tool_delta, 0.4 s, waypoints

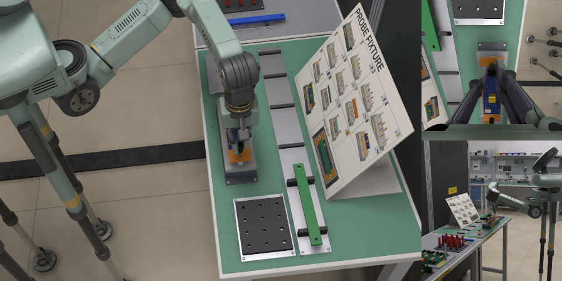R 12 987 712, 0 100 0, -100 0 -9, 13. Camera 1918, -5 81 59, 100 6 0

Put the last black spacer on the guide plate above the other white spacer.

R500500513499500500487
